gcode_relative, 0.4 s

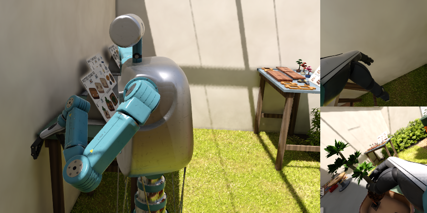R 3 -911 163, 9 -96 -28, -100 -10 0, 12, tips 15 29 124, 21 55 125, 4 57 125. L 395 109 121, 0 0 -100, -100 0 0, 96, tips 15 12 123, 21 -106 124, 4 -106 125. Base. Camera 151 1268 678, -13 -94 -30, -99 13 4

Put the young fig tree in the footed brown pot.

T1 G91 G1 X15.9 Y-6.4 Z-18.8 A0.0 B0.0 C2.3 S0.0
